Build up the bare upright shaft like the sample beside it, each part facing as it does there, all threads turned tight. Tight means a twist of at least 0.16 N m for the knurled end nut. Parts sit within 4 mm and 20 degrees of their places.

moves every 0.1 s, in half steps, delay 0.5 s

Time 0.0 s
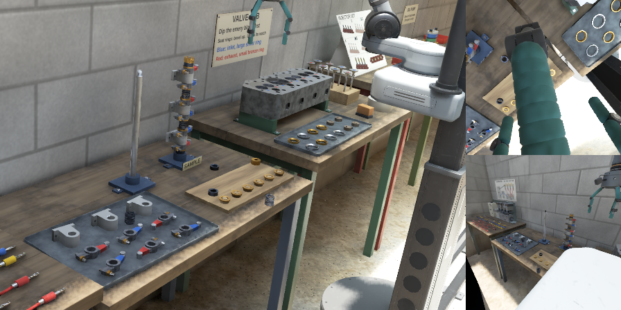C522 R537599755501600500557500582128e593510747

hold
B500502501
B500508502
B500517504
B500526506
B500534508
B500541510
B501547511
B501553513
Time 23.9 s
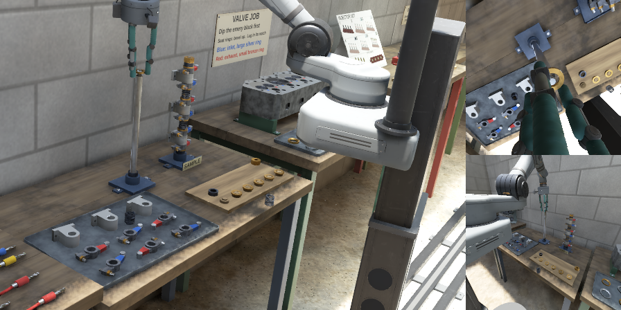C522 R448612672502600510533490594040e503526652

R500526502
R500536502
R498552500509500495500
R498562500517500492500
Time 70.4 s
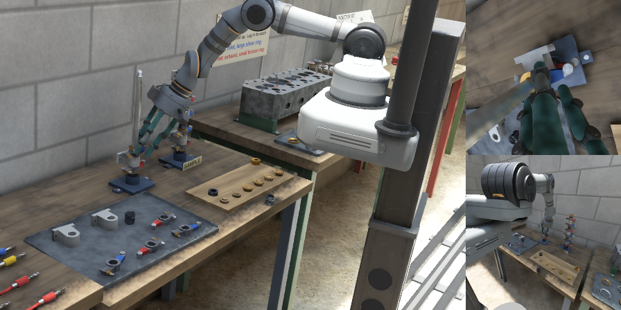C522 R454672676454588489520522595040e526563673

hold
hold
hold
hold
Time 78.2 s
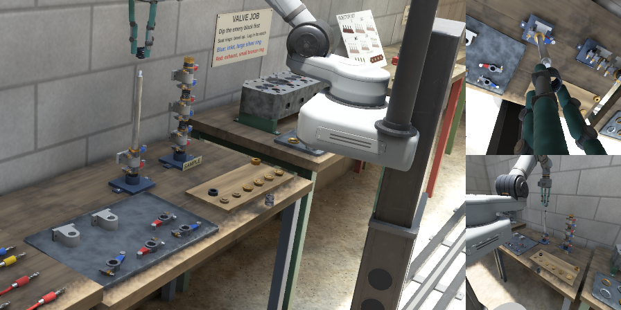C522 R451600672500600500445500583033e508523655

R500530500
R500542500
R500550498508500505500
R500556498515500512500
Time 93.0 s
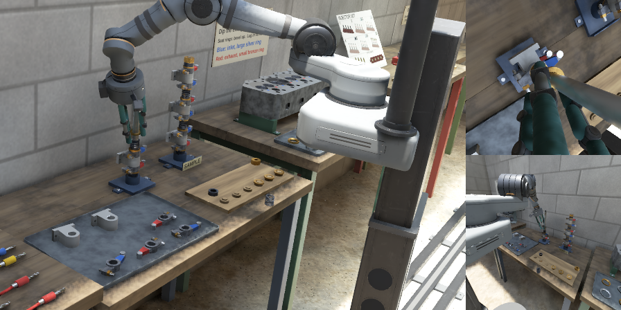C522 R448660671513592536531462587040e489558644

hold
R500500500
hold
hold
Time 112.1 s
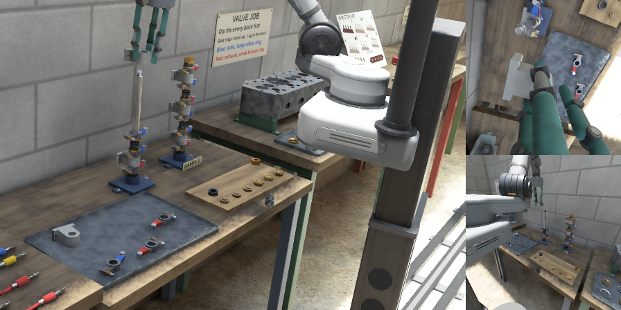C522 R454596659490599506590506543043e520516650

hold
R500522500502502502500
R500546500
R502554498500502502500
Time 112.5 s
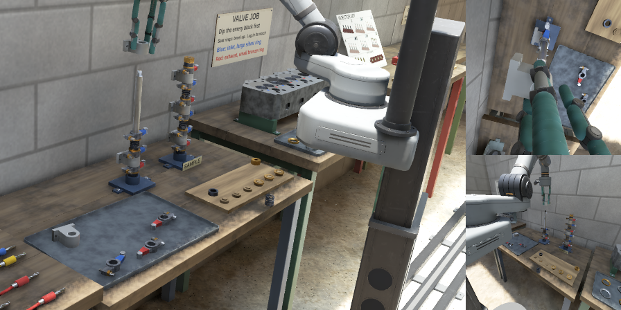C522 R451595674490599506590506543043e516519656

R500548500
R500542500
R500534500e499518508
R500524498e501516506
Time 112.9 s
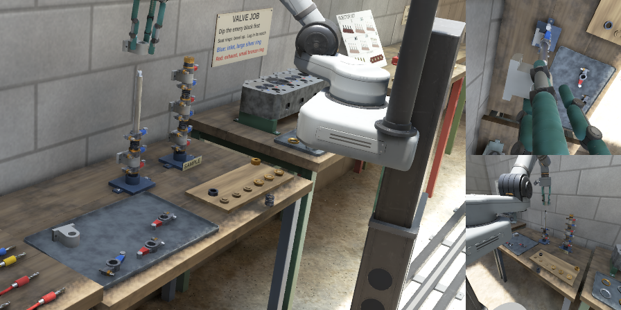C522 R451597674490599507590506543043e516519656

R502520500e500506502
R502526500
R500536500
R500546500503500506500
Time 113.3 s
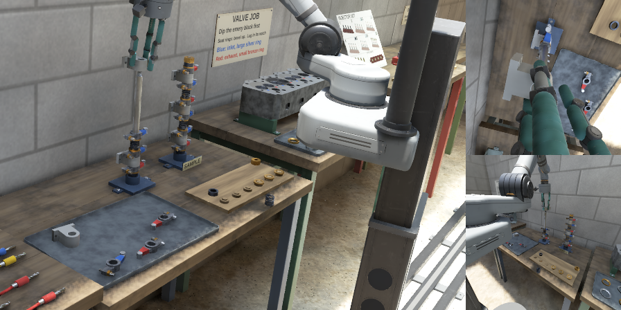C522 R451608674490599507590506542043e516521657

R500552500509500513500
R502558500512500517500
R502562500514500522500
R502566500516500522500
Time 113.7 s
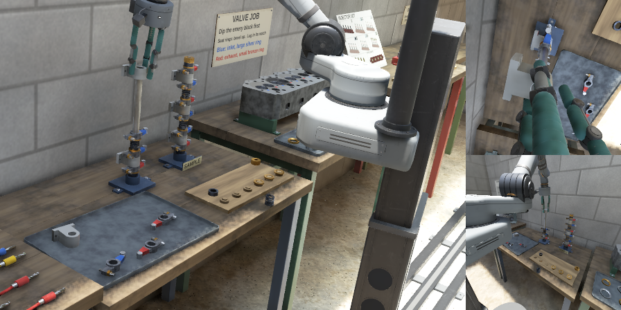C522 R451614674489599507590507542043e515524658

R502566500516500522500
R502564498514500522500
R502562498510500519500
R502562498505500511500
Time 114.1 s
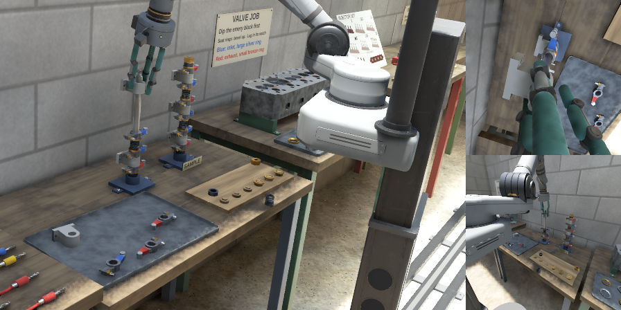C522 R451625674481597513590511543043e517526657

R500564498502500504500
R500554500
R500532500
R500512500
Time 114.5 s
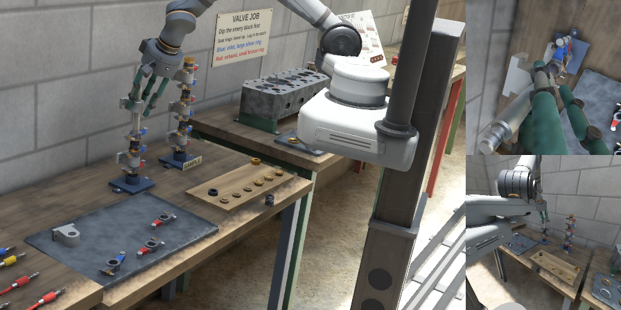C522 R451640674466591525587520545043e520533655

hold
hold
R500500500500500500513
hold
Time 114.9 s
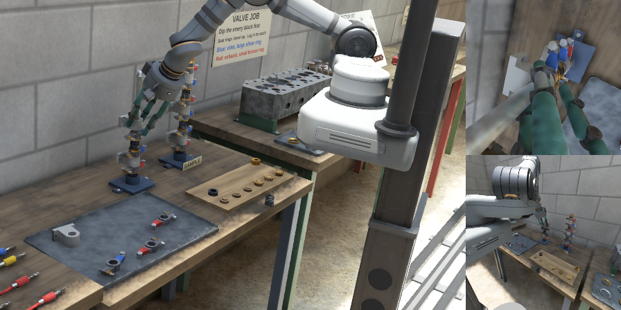C522 R452654674462588527586524545043e521546654

hold
hold
hold
hold
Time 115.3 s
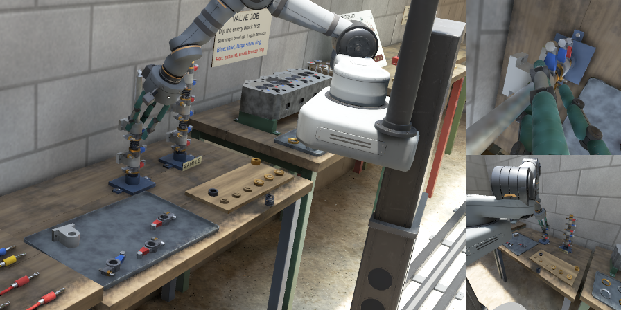C522 R452655674461588527586524545043e521547654

hold
hold
R513478491
R528458479
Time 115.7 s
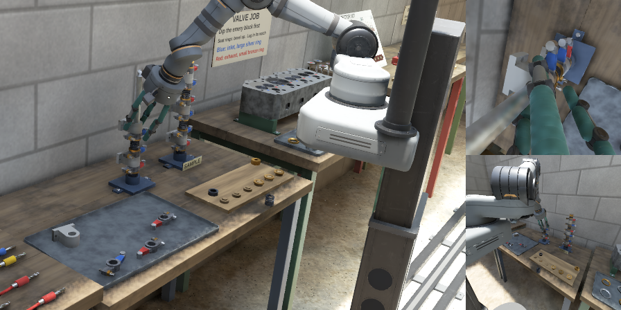C522 R452655673461588527586524545056e521547654

R550458463
R565472450498500498500
R554490447497498494500
R532510447495498489500
R519532432490498483500
R519544415486496476500
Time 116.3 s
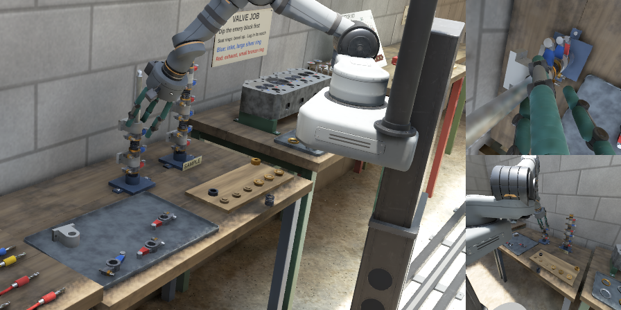C522 R456649670461588527586524545056e527540651

R520548404487496474500
R520550400486496476500
R522550400486496478500
R522548406486496480500
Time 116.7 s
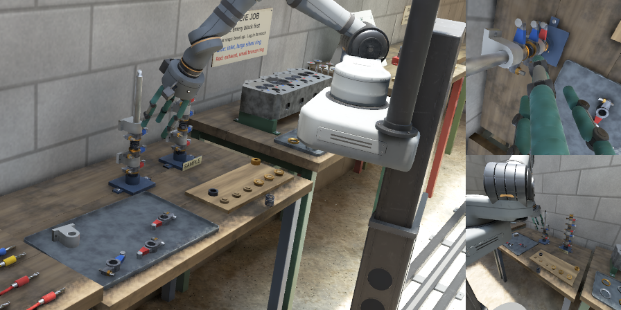C522 R466649659465591524586521546056e529537645

R518544419488498483500
R513546435490498485500
R508566459491498487500
R506584479491498489500
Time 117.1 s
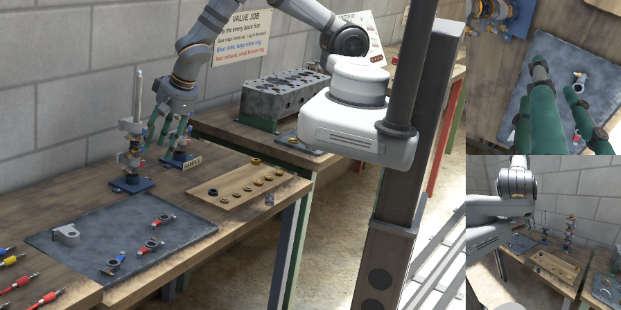C522 R470659638481597513588511546056e515539635

R503580490493498491500e470570501
R500560498494498495500
R502532500
R502510500498500500500
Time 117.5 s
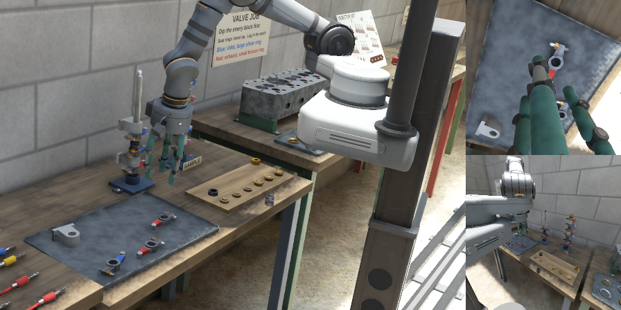C522 R474668622493600506588504547056e508543628

R498500500
hold
R500504502
R504522504
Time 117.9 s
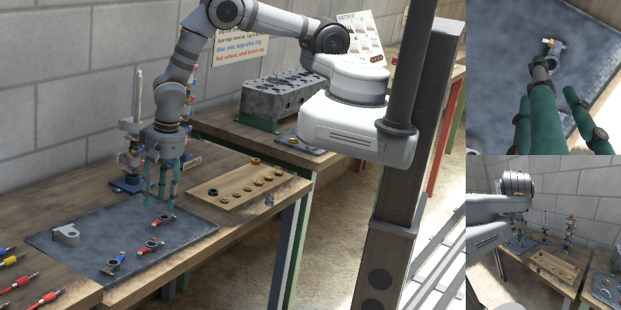C522 R475684619500600501587499548056e500557627

R504540504
R502546502
R502542502
R502524500
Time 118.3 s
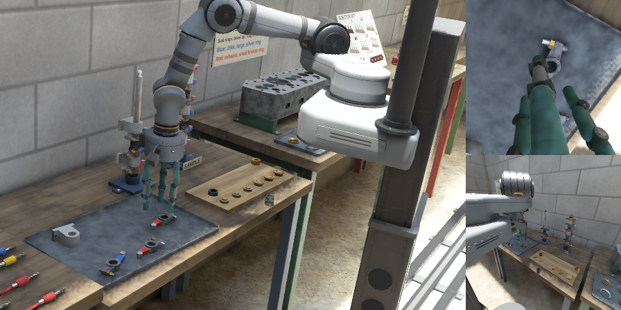C522 R475686619500600500587500549056e500559627

R500506500
hold
R500500500
R500500500500498500479
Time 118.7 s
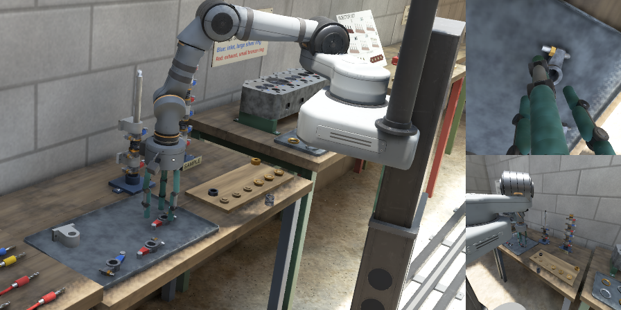C522 R475694620500600500587500548056e498567627

hold
hold
hold
hold
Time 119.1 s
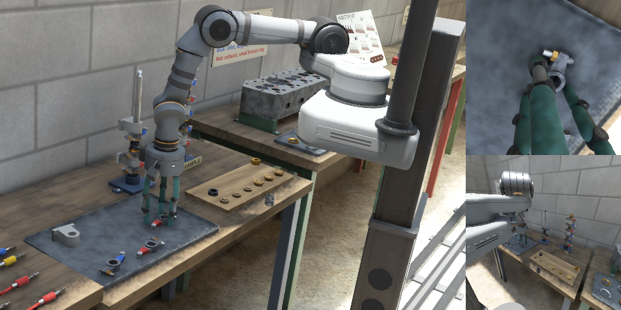C522 R475696620500600500587500548056e498568627

hold
R500496500
R500474500
R500450500500500500507
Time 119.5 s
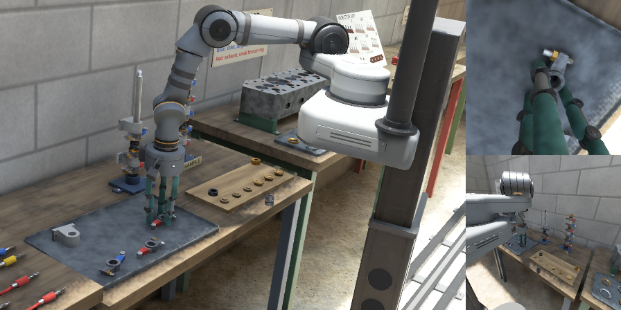C522 R475696620500600500587500549039e498568627

R500436504500492500500
R497438508500482500500
R495450512500472500500
R495460514500466498500
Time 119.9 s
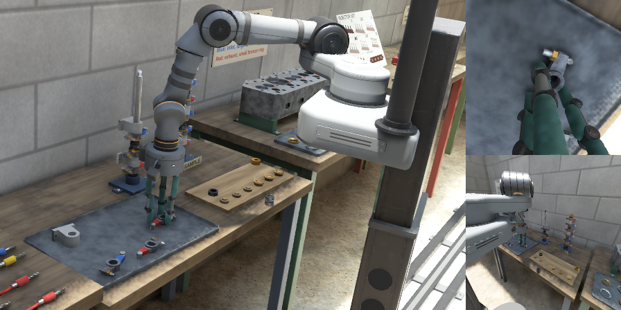C522 R476695620500600500587500549038e498567627

R497462514500464498500
R497460514500464500500
R496460516502464500500
R496460518502464500500
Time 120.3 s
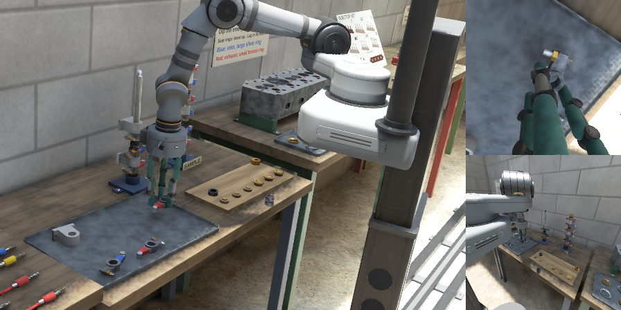C522 R475682621499600500582501557038e500556628

R496462518500464498500
R496462518500464498500
R496460518500464500500
R496460518500462500500
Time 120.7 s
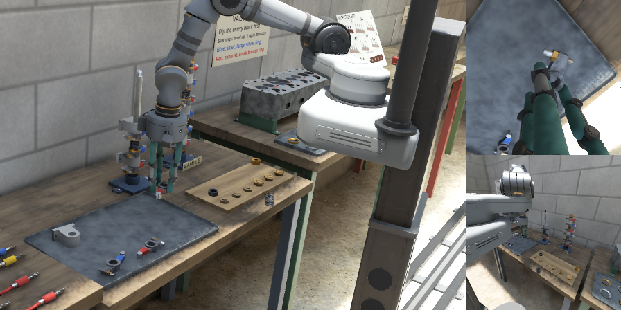C522 R474674624499600500563501577038e502549631

R496460518500462500500
R496462518502464500500
R496462518502464500500
R496460518500462500500
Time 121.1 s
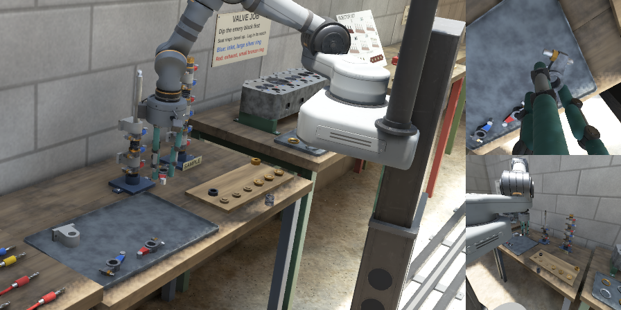C522 R473665628500600500540500592038e504542635

R496460520500462498500
R496460522502464498500
R496460520502464500500
R496460520500464500500
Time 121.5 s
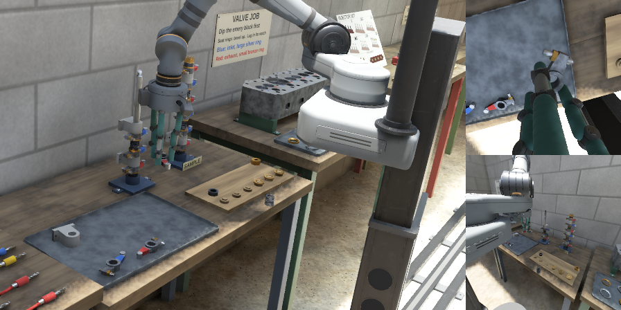C522 R472657632499600500512500599038e507536638

R496460522500462500500
R496462522500462500500
R496462522502464500500
R496460522502464500500
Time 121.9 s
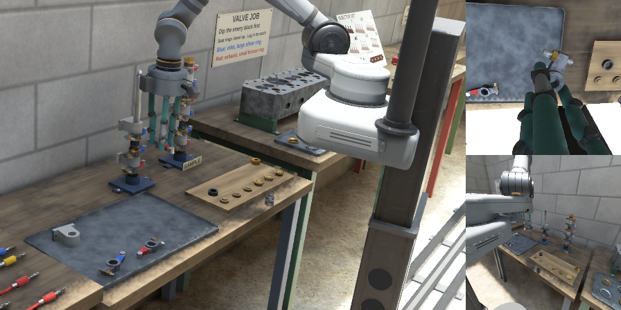C522 R471648636500600500484500599038e510530641

R496460522500462500500
R494460521500462500500
R494460523502464500500
R494460523502464500500
